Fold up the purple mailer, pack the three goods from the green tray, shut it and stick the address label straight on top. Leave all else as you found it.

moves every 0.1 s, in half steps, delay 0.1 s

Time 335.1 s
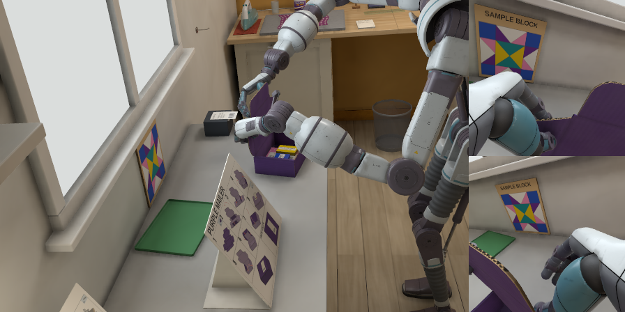C529 R493737768505573431400505499038t522529653i530587655m506587654e595649873 L485736712504571570600495499000t521453653i531436654m506431654e606744633

R500500502500506500500t500503500i500495500
R502502502500506500500t500503500i500495500m500495500
R500498500500506500500t500503500i500495500m500495500
R502500502500506500500t500503500i500495500m500495500
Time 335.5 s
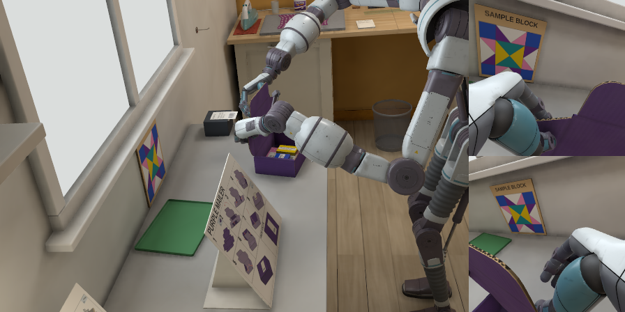C529 R493737768502573431400505503029t522532653i530580655m506581654e597653875 L485736713504571570600495499000t521453653i531436654m506431654e606744633

R500498502500506500500t500504500i500495500m500495500
R502502502500506500500i500495500m500495500
R500500500500506502500t499504500i500494500m500495500
R502500500500506500500t499504500i500494500m500495500
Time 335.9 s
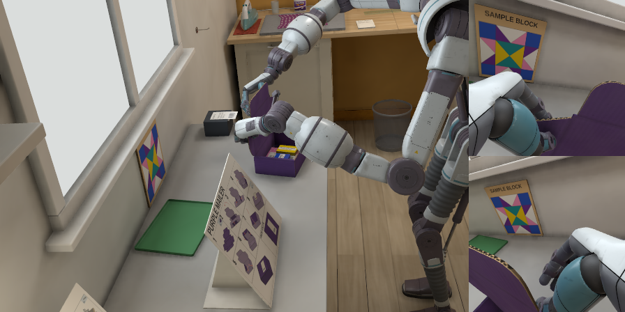C529 R493737768499573431400505507019t522535653i530574655m506575654e600657876 L485736713504571570600495499000t521453653i531436654m506431654e606744633

R502498500500506500500t500504500i500494500m500495500
R500500500500506500500t500504500i500494500m500495500
Rt500504500i500494500m500495500
Rt500504500m500495500
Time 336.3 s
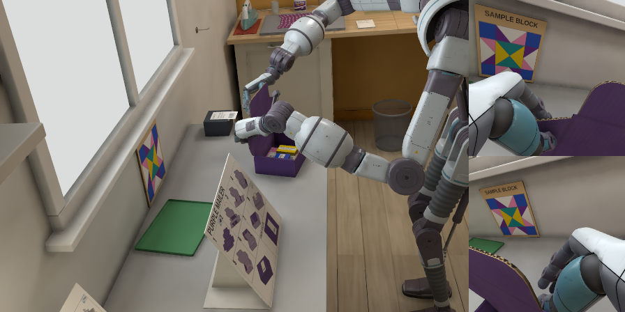C529 R493737768496573432401505511009t521540653i530568655m506570654e602661877 L485736713504571570600495499000t521453653i531436654m506431654e606744633

R500500502t500504500
Rt500505500
Rt500505500
Rt500505500
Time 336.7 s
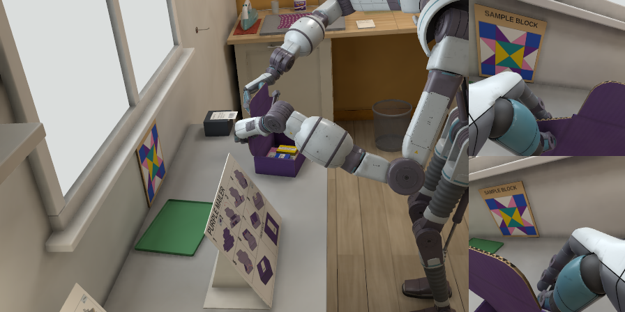C529 R493737769496573432401505512000t522544653i530564655m506565654e602662877 L485736713504571570600495499000t521453653i531436654m506431654e606744633

R508500517500506502500t500499500i500510501m500507500
R518496548500520504500t500494500i500511500m500510500
R529494573499530506500t500490500i500516501m500513500e580544543
R532492581499534506500t500489500i500511499m500512500 Lt505484494i498510496m500507496
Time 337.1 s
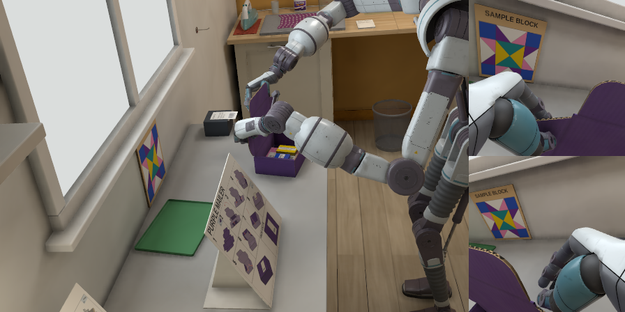C529 R495737775488573433402503521008t522544653i530572655m506572654e607665880 L485736712504571571600495499000t522453653i531436654m506431654e606744633

R531494575499528506500t500488500i500510499m500511500
R530492567498520504500t500492500i500506499
R531492559498514502500m500504500
R535492554498508500500
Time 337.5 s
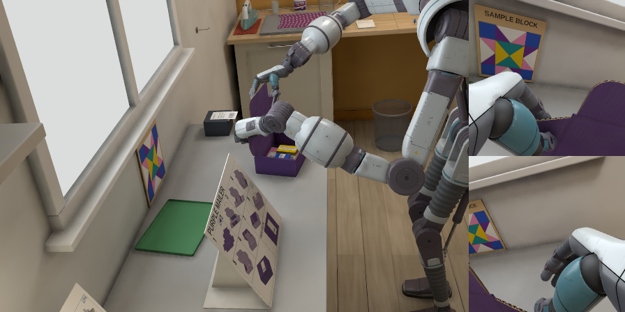C529 R502735791473572436408500539032t521532653i530584655m506584654e624671888 L485736713504571571600495499000t521453653i529436654m505431654e606744633

R538494546498504500500e553480524
R543496535498506502500e549484520
R540498517498508502500e542496513
R539506493500508500500
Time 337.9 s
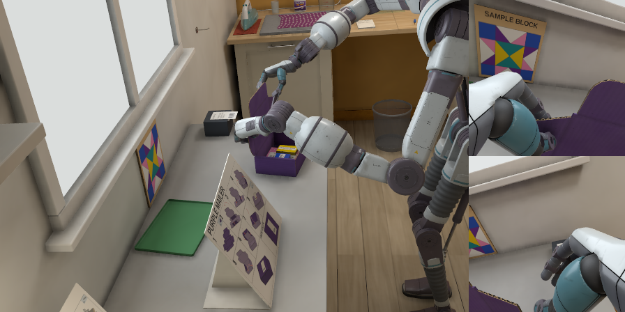C529 R510734800469571437410499543033t521531653i530585655m506585654e636668893 L485736713504571571600495499000t521453653i529436654m505431654e606744633

R536504480500508502500
R535508476500508502500
R528504481500506502500
R513500490500504500500
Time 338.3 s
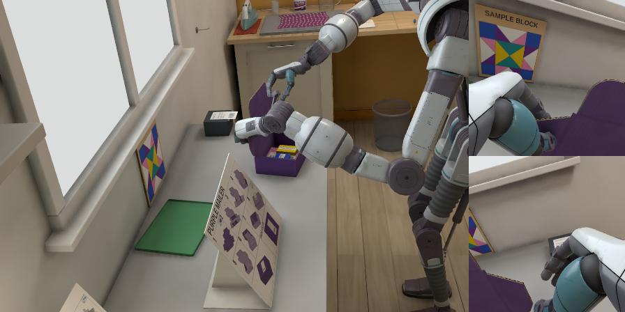C529 R517734796464570439413498549033t521531653i530585655m506585654e641671893 L485736712504571571600495499000t521453653i529436654m505432654e607744633

hold
hold
hold
R490502485500496500500t500502500i500499500
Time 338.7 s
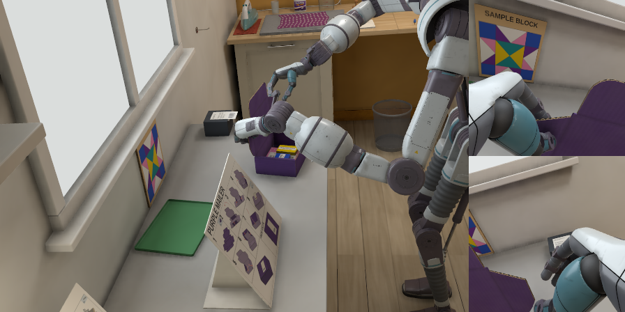C529 R518735795464571439413498550034t521531653i530585655m506585654e641672893 L485736713504571571600495499000t521453653i529436654m505432654e606744633

R482502470500494498500t500506499i500497499m500499499
R475504463500494498500t500501500i500499500m500499500 L500500500
R476504465500496498500t500502500i500499500
R478504464500496498500t500504499i500498500m500499500e460506485
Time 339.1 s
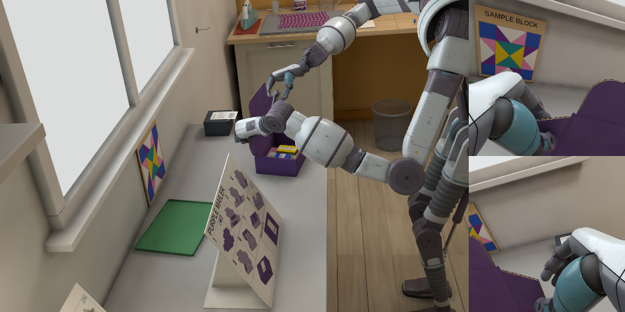C529 R514735789467571438411499546029t521534653i530583654m506584654e636674891 L485736713504571570600495499000t521453653i529436654m505432654e606744633

R480502468500494498500t501508498i500495499m500498499
R485502480t500498500i500500501m500499500
Ri500502500
hold
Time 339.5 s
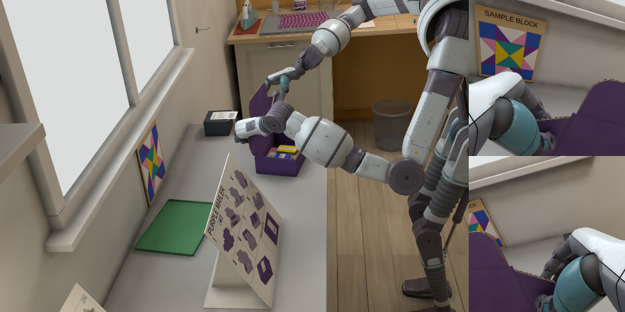C529 R511736784470571437410501544025t522537652i530581655m506583654e629675888 L485736713504571571600495499000t522453653i529436654m505432654e606744633

Ri500501500
Rt500500501i500499500m500499500 Lt504484495i500509496
Rt500504500i500496500m500496500
Ri500495500 Lt504485495i500509497
Rt500505500i500496500m500496500
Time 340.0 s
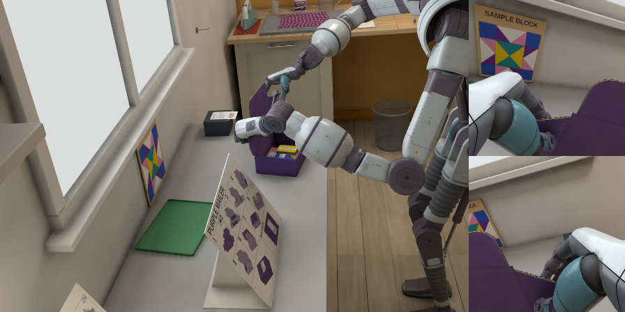C529 R511736784469571437410500544027t521534653i530582654m506582654e629675888 L485736713504571571600495499000t521453653i529436654m505432654e607744633

Rt500504500i500496500m500496500 Lt504486496i500509497m501506497
Ri500496500m500496500
Rt500504500i500496500m500496500
Rt500504500i500496500m500496500
